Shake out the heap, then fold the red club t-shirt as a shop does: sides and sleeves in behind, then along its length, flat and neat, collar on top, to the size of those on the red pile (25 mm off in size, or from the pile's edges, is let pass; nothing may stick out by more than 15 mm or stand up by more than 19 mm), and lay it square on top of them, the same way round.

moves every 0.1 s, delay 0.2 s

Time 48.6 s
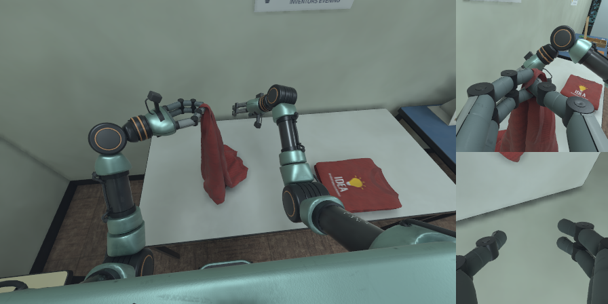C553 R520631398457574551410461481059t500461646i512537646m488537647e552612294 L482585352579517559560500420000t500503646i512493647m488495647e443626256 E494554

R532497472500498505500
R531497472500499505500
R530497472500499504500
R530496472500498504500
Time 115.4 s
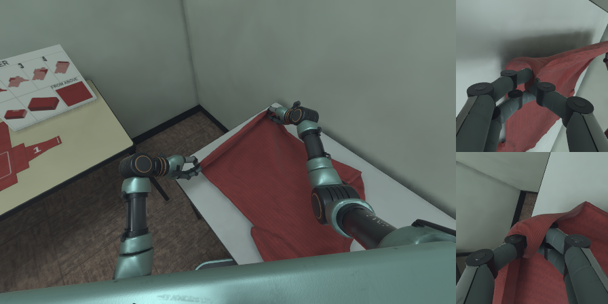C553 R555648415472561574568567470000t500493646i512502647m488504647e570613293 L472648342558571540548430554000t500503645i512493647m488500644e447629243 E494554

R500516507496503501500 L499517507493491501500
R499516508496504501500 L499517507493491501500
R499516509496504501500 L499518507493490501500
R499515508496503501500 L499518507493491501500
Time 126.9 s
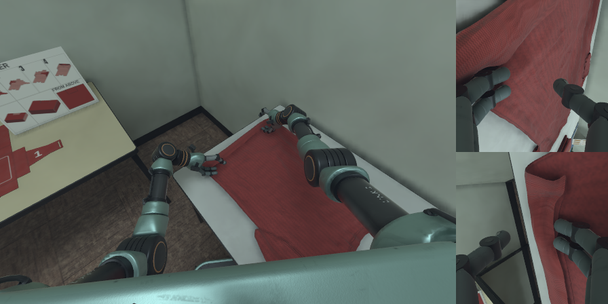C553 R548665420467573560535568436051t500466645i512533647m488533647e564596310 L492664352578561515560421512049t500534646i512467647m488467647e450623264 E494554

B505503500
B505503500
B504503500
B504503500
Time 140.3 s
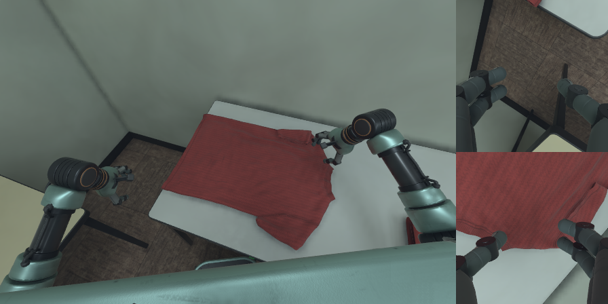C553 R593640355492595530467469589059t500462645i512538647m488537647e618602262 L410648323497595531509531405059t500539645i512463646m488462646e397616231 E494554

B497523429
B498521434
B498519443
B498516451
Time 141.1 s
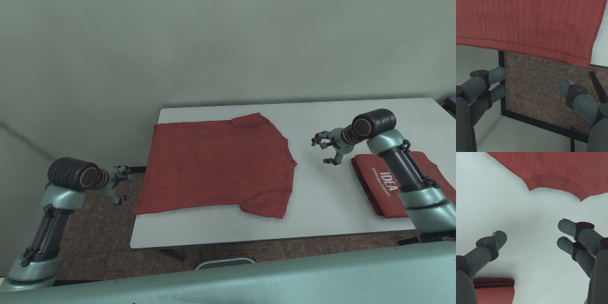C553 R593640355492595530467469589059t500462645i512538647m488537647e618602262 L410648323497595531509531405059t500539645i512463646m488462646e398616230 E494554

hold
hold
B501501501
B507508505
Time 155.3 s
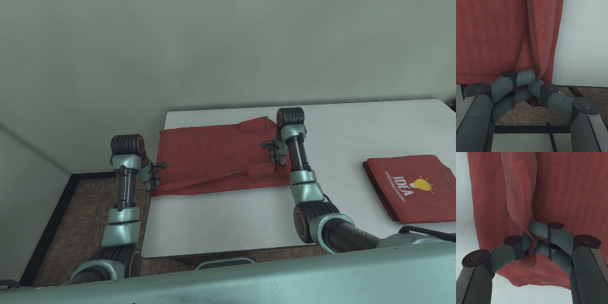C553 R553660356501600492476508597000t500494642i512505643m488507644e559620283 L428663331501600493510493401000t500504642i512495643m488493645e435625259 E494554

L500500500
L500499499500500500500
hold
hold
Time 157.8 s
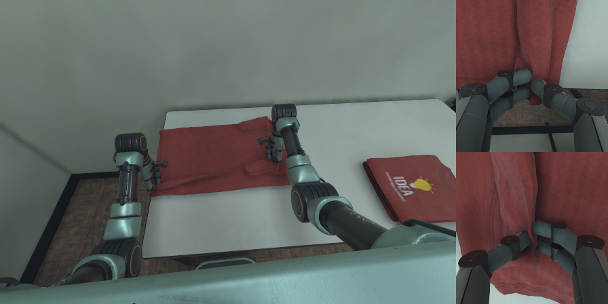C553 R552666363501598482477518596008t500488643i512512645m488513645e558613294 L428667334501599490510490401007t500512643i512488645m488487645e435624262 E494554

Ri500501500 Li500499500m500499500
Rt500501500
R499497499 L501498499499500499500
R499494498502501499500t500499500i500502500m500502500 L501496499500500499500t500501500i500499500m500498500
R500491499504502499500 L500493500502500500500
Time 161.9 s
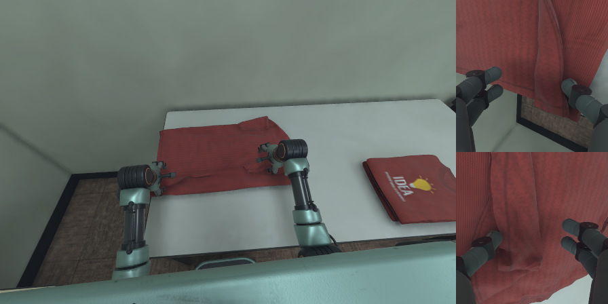C553 R544665361486589543471455584070t500456646i512542647m488542647e559628258 L435664339495589545509545411069t500544646i512458647m488458647e446629235 E494554

R495499513 L499500507
R495499513 L499500507
R495499512 L499500507
R495499513 L499500507
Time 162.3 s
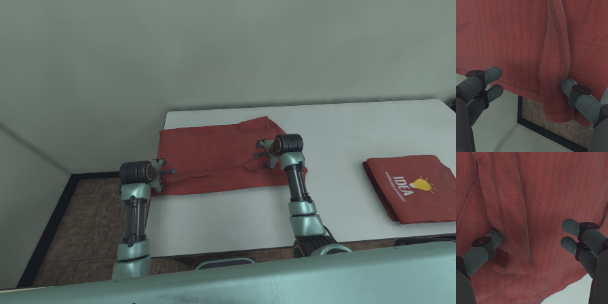C553 R541665367486589543471455584070t500456646i512542647m488542647e557627264 L434664343495589545509545411069t500544646i512458647m488458647e445629239 E494554

R495499513 L499501507
R495499513 L499500508
R495499513 L499500508
R495499514 L499499509
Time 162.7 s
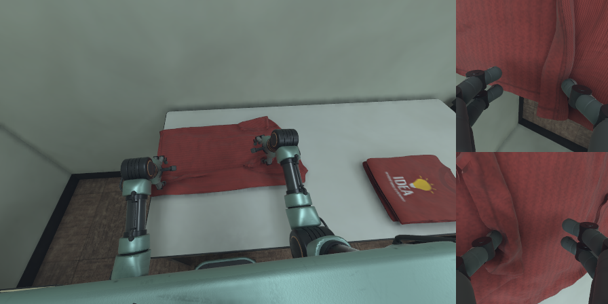C553 R539665373486589543471455584070t500456646i512542647m488542647e555626269 L434665346495589545509545411069t500544646i512458647m488458647e444629242 E494554

R494499515 L499499510
R494499516 L499500510
R494499515 L499500510
R494499515 L499499511
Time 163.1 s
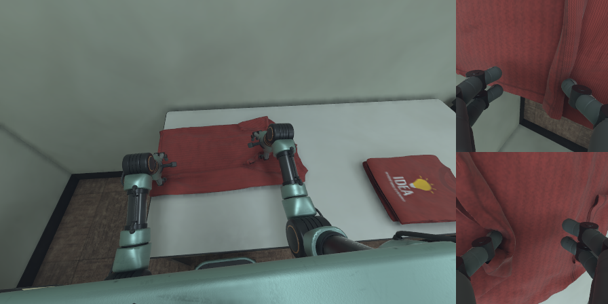C553 R537665379486589543471455584070t500456646i512542647m488542647e554623275 L433665350495589545509545411069t500544646i512458647m488458647e444628246 E494554

R494499515 L499499511
R494499515 L499499510
R494499516 L499499510
R494499516 L499498511
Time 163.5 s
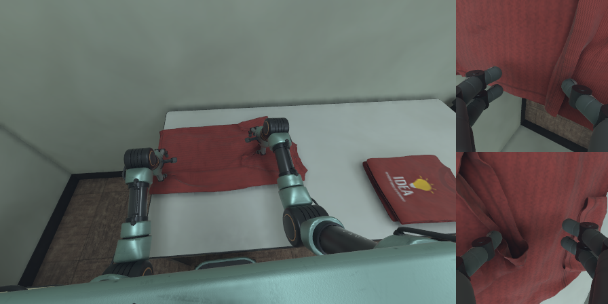C553 R535665385486589543471455584070t500456646i512542647m488542647e552620281 L433665355495589545509545411069t500544646i512458647m488458647e443628250 E494554

R494499516 L499499511
R493499515 L499499511
R494498514t500501499 L499498510
R495491511 L499491509
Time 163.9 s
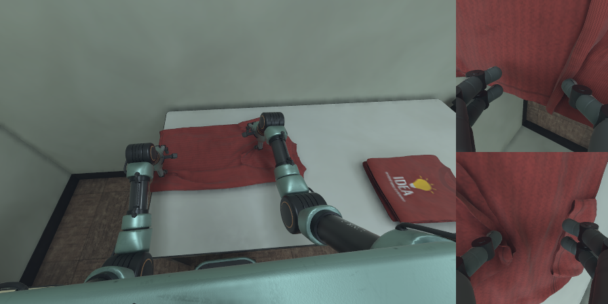C553 R532665393486589543471455584070t500456646i512542647m488542647e550616288 L432665360495589545509545411069t500544646i512458647m488458647e443627255 E494554

R498483508 L499484507
R499479505 L500479506
R499480504 L500480505
R499487502t500499501 L500487503
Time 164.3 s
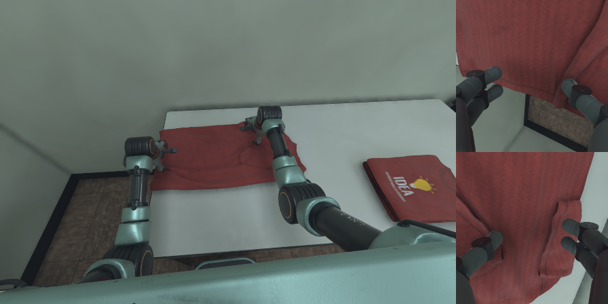C553 R530661398486589543471455584069t500457645i512542647m488542647e549612293 L432661364495589545509545411069t500544646i512458647m488458647e442625259 E494554

hold
L500499499
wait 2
R505500492498501500500t500503500i500498500m500498500 L500500496498500499500
R510501486496502499500t500506500i500495500m500495500 L500501494496500499500t500494499i500505499m500505499
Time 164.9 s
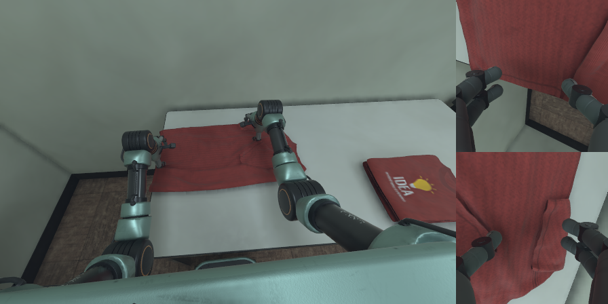C553 R530657399486589543471455584070t500456646i512542647m488542647e549611295 L432657365495589545509545411069t500544646i512458647m488458647e442624262 E494554

R513501483495502499500t500503500i500497500m500497500 L500502492495500500500t500497500i500503500m500503500
R513501482494503499500t500505499i500496499m500496499 L501502492494500500500t500494499i500505499m500505499
R512501482494503499500t500516497i500488498m500488498 L501502492494500499500t500483497i500513498m500513498
R512501483494503499500t500505500i500495500m500495500 L501501493494500499500t500495500i500505500m500505500
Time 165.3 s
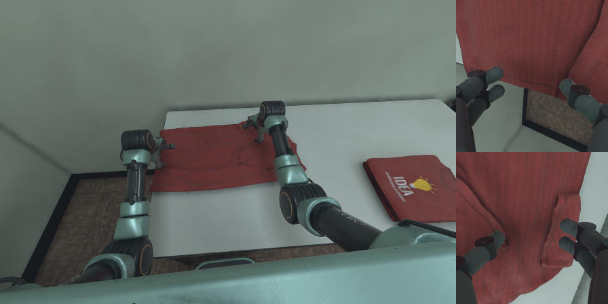C553 R533658395487591540472458586064t500459646i512540647m488540647e550613293 L432657363496591542509542410065t500541645i512460647m488460647e441624262 E494554

R512502483494503498500t500503500 L500502493494500499500t500497500
R512501483494503498500t500507499i500493500m500493500 L500502492494501499500t500493500i500506500m500506500
R512501483494502499500t500501500i500497500m500497500 L500502492494500500500t500499501i500503501m500503501
R513502482494502499500t500507499i500495499m500494499 L500502492494500500500t500494499i500506499m500506499
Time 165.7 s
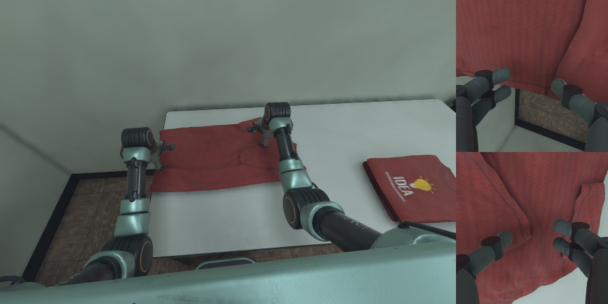C553 R538659387490594531476467591049t500467645i512533646m488533646e552615290 L432659360497594533510533406048t500532645i512467646m488467646e441623264 E494554

R513502483494503499500t500499501i500499500m500499500 L501502493494500499500t500501501i500502501m500502501
R513501483494503498500t500506499i500495499m500495499 L500502493495500499500t500493499i500505499m500505499
R512501483494503498500t500501501i500498501m500498501 L500502492495500500500t500499501i500502501m500502501
R512502483494503499500t500504500i500497500m500497500 L500502492494500500500t500494499i500505499m500505499
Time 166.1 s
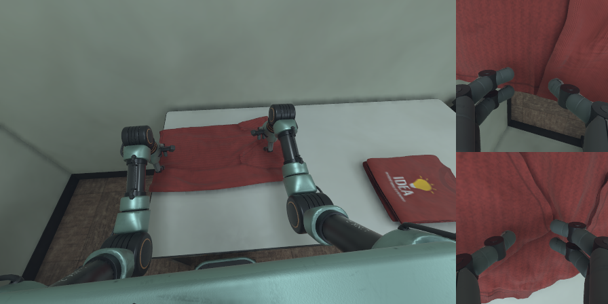C553 R543660380493597524479475595038t500473644i512528646m488528646e555617288 L432660357498597524509524403038t500527645i512472646m488472646e440623266 E494554

R512501483494503499500t500513496i500490498m500490498 L500502492494500499500t500485495i500512497m500512497
R513501483494503499500t500503501i500496501m500496501 L500502492494500499500t500497500i500505500m500505500
R512502482494503499500t500501501i500497501m500497501 L500502492494500499500t500500501i500501501m500500501
R512502482494503499500t500500501i500499500m500499500 L500502493494500500500t500496500i500504500m500504500
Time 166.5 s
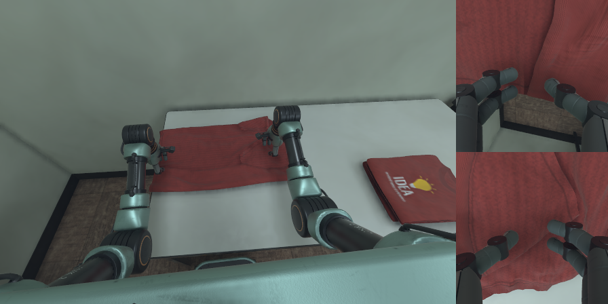C553 R549661373496599516482484597029t500478644i512524646m488524646e558618286 L432662354499599516510516402026t500520644i512478646m488478646e440622267 E494554

R512502483494502498500t500513496i500490497m500490497 L500502493494500500500t500500502i500501501m500501501
R513501483495502498500t500503501i500496500m500495500 L500502492494500499500t500496499i500504499m500504499
R513502483494503499500t500501501i500498501 L500502492494500499500t500488496i500511497m500511497
R512501484494503499500i500502501m500502501 L500501493495500499500t500500501i500501500m500501500
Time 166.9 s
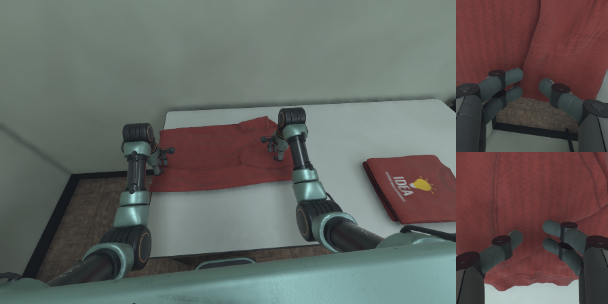C553 R553662367497600508486491599023t500481645i512520646m488520646e561619284 L432663351499600509510509401018t500517644i512482646m488481646e440621269 E494554

R508500490t500507498i500495499m500495499 L500501495497500500500t500491497i500507498m500507498
R502500495t500499501i500498501m500499501 L500500498t500506503i500497502m500497502
Rt500504499i500497499m500496499
Rt500496502i500501501m500501501
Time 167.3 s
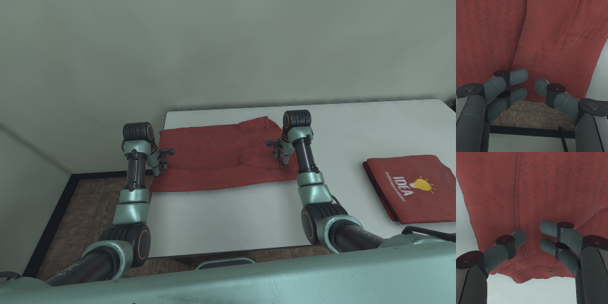C553 R558663360500600500489500599014t500485645i512516646m488516646e564620282 L432664348500600501510501400007t500512643i512487645m488487645e439621270 E494554

Rt500497501
Rm500502501
R500501499 L500501499
R500505499 L500505499
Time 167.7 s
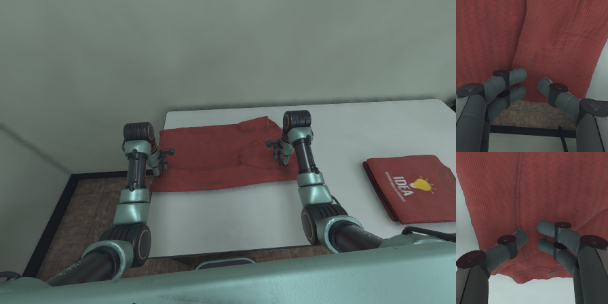C553 R558663360500600500489500599012t500485645i512515646m488514646e564620282 L432664348500600501510501400013t500515645i512486646m488485646e439621270 E494554

R500509499 L500508499499500500500
R500510499500501500500 L500509499
R500511499 L500509499
R499510499 L500509498
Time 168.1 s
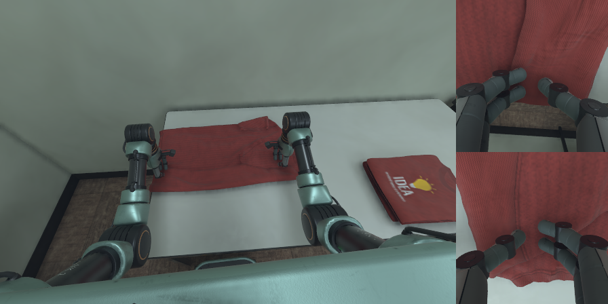C553 R558665360500600500489500599014t500484646i512515647m488515647e564620281 L432666348500600501510501400013t500516645i512486646m488485646e439621270 E494554

R500507497 L500507496
R500503495 L500503493
R501500494 L501500491
R501499493 L501499489
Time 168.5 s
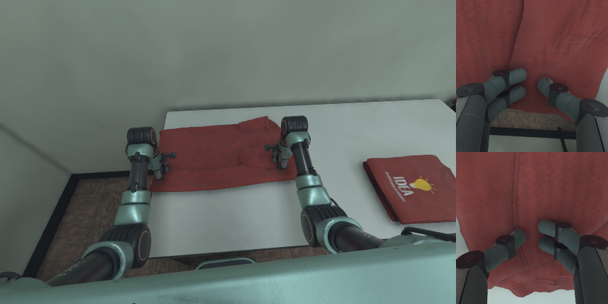C553 R558670360500600500490500600014t500484646i512515647m488515647e564621280 L432670348500600500510500400013t500516645i512486646m488485646e439621269 E494554

R501499492 L501499489
R500499492 L501499490
R500499493 L501499490
R501499493 L501499490
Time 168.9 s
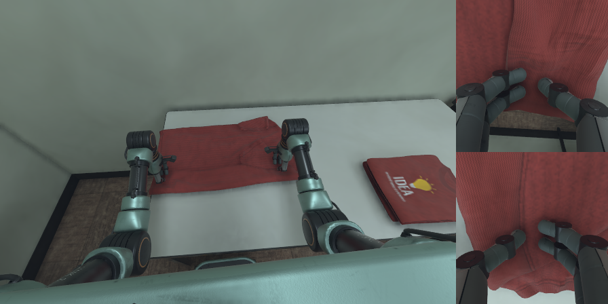C553 R558670357500600500490500599014t500484646i512515647m488515647e564622278 L433670344500600500510500400013t500516645i512485646m488485646e440623265 E494554

R501499493 L501499489
R501499493 L501499489
R501499493 L501499490
R501499492 L501499490
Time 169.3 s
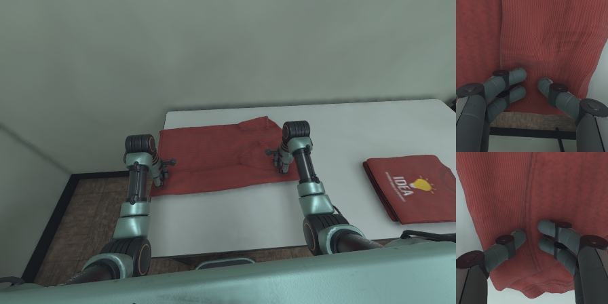C553 R559670355500600500490500599014t500484646i512515647m488515647e565623276 L433670340500600500510500400013t500516645i512485646m488485646e440624262 E494554

R500499494 L501499492
R500499497
L500500498
hold
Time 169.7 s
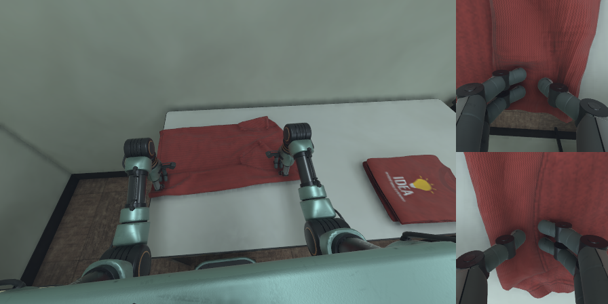C553 R559670352500600500490500599014t500484646i512515647m488515647e565624274 L433670337500600500510500400013t500516645i512485646m488485646e441625259 E494554

hold
R500500499 L500497499
R500500499500500499500 L500494499
R500501499 L500493500
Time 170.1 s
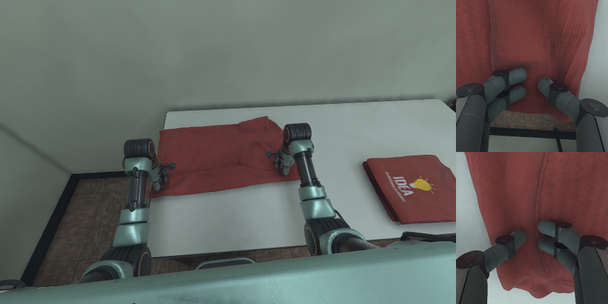C553 R559670352500600500490500600014t500484646i512515647m488515647e565624273 L433670336500600500510500400013t500516645i512485646m488485646e441626258 E494554

R500501499 L500493500t500502500i500498500m500498500
R500501497 L499492500501500500500
R501500494 L499491500503500500500t500504500i500496500m500496500
R501499493 L498491501504500500500
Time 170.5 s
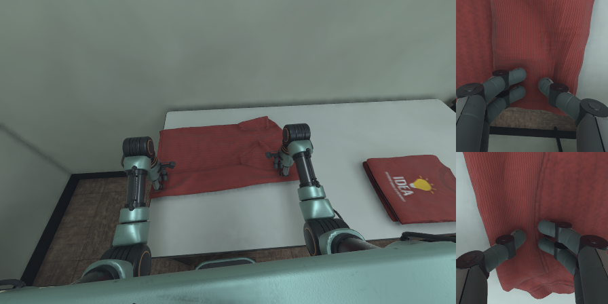C553 R559670352501600500490500600014t500484646i512515647m488515647e565624273 L433668337500600500510500400014t500516645i512485646m488485646e441625259 E494554

R501499492 L498490501504500500500t500504500i500496500m500496500
R500499493 L498490501503500500500t500503500i500497500
R500500493 L499490501503500501500t500504500i500496500m500496500
R501500493 L499490501504500501500
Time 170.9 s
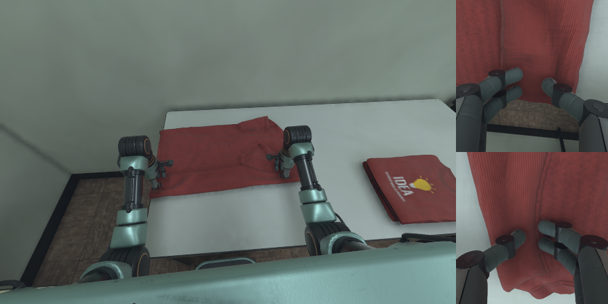C553 R559670350500600500490500599014t500484646i512515647m488515647e566625271 L433665337500600505510505401022t500520645i512481646m488481646e440626258 E494554

R501499493 L499491501504500500500
R501499495 L499494500
hold
hold
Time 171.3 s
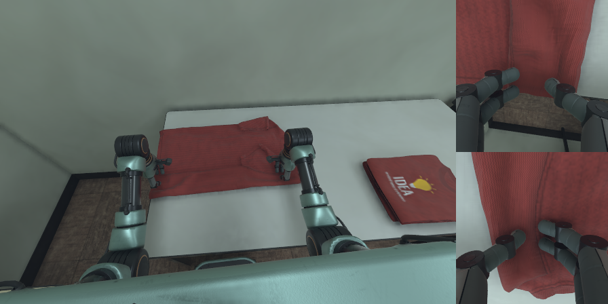C553 R559671347500600500490500600014t500484646i512515647m488515647e566625269 L432661338499600510510510401029t500524645i512478646m488478646e440626257 E494554

hold
R500493499
R500487499
R500484499
R500484500t500496500i500504500m500504500 L498499500t500502500i500498500m500498500
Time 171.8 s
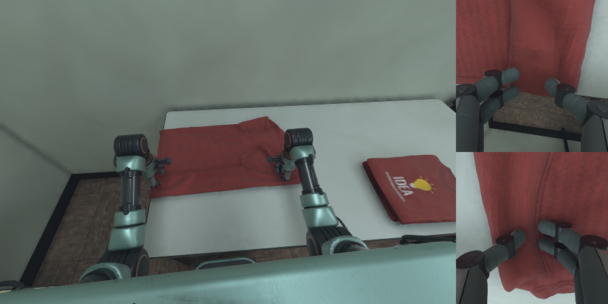C553 R559670347500600500490500600015t500484646i512515647m488515647e566625269 L432660338499600510510510401029t500524645i512477646m488477646e439626257 E494554

R499485505502500500500t500495500i500505500m500505500 L490498506501500500500
R497486510505500501500t500497500i500503500m500504500 L481496513502500501500t500503500i500496500m500497500
R496487513506500501500t500492500i500508500m500508500 L475495516
R496487513506500501500t500496500i500504500m500504500 L475495516502500500500t500503500i500497500m500497500
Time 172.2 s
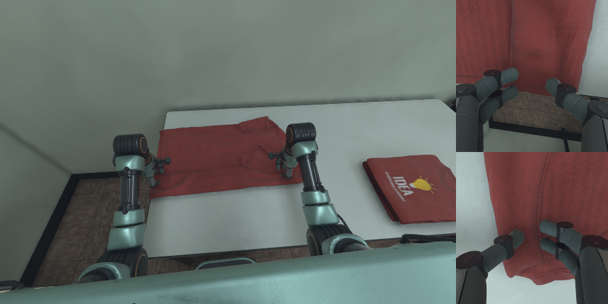C553 R559664348500600501490499599020t500481646i512518647m488518647e566625270 L431660339500599510510510401032t500525645i512476647m488476646e438626258 E494554

R496487513507500501500t500489500i500511500m500511500 L476495516502500500500i500498500
R496487512506500501500 L478495515502500500500t500502500m500498500
R498491507504500500500 L486496509
hold
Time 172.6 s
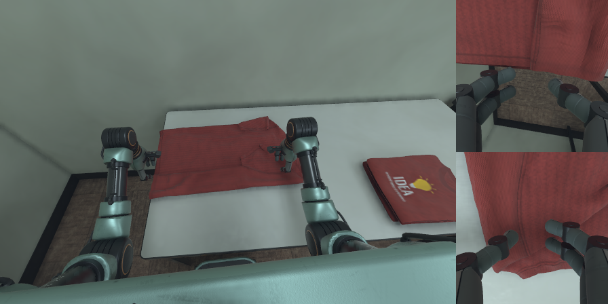C553 R558659353499600509490491599031t500475646i512523647m488523647e566624272 L422659346499599512510513401037t500528645i512473647m488474646e429623263 E494554

hold
hold
hold
hold
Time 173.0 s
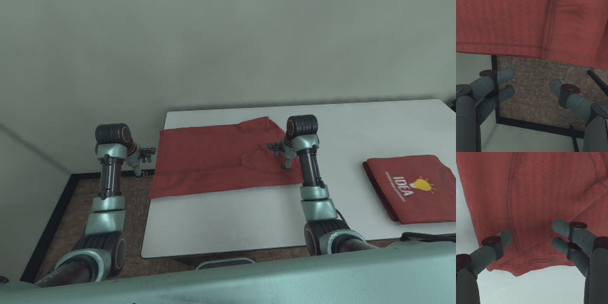C553 R557656356499599513490487599046t500468646i512531647m488531647e565624273 L417658349499599514510514401040t500529645i512472647m488472647e426621265 E494554

B504499500
B513497500
B527494500
B541490500
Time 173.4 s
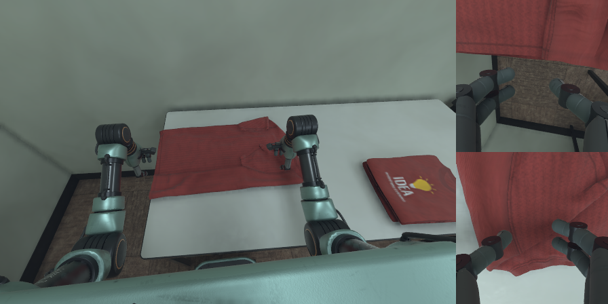C553 R557656356499599514490486599046t500468646i512531647m488531647e566624273 L417658350499599514510514401040t500529645i512472647m488472647e426621265 E494554

B552488500
L501501504 B557487500
B557487500
B553487500
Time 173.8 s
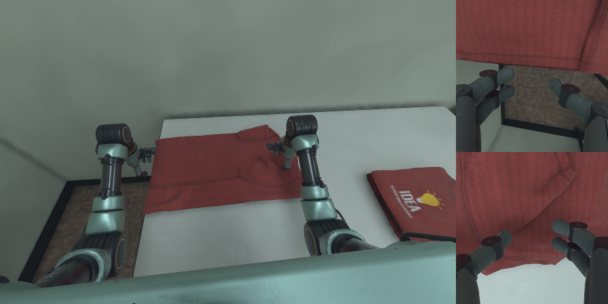C553 R557657356499599513490486599046t500468646i512531647m488531647e565624270 L417658350499599514510514401040t500529645i512472647m488472647e425621262 E494554

B546489500
B533492500
B519496500
hold
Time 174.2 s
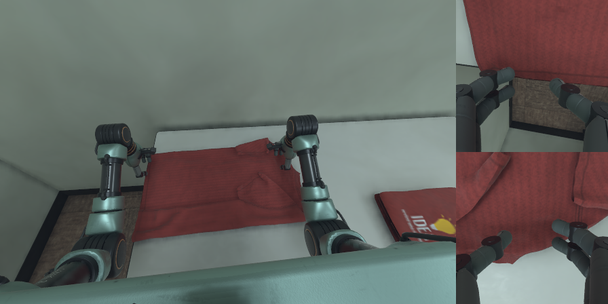C553 R557657355499599513490487599046t500468646i512531647m488531647e565624271 L417658349499599514510514401040t500529645i512472647m488472647e425621263 E494554

hold
hold
hold
hold
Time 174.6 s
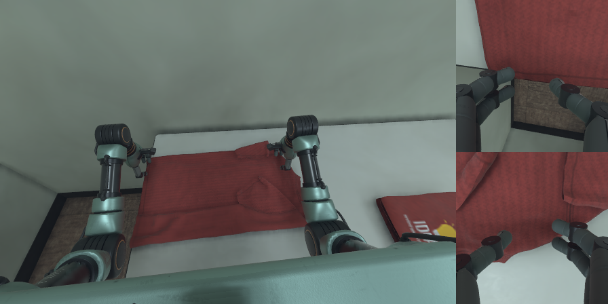C553 R557656355499599514490486599046t500468646i512531647m488531647e566624273 L417657349499599514510514401040t500529645i512472647m488472647e426622265 E494554

hold
hold
hold
hold
